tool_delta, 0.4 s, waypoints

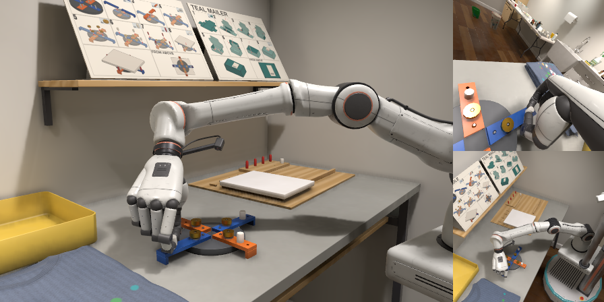R -116 336 726, 1 100 0, -9 0 -100, 0, tips 25 53 151, 26 82 157, 9 64 89, -15 61 80, -31 59 73. Base. Camera 358, 0 18 98, 100 0 0

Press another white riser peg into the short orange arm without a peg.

R500499499500500500500t503521492i506475483m500500500r500500500l501500500 B500499500
